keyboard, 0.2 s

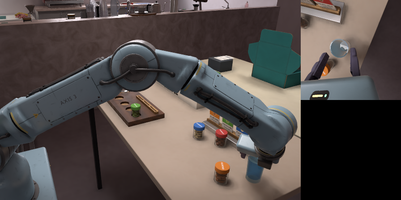R 322 457 575, 29 85 45, 83 1 -56, 59. Base. Camera 542, 0 42 91, 100 0 0

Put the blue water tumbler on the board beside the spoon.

> d5 f20 w11
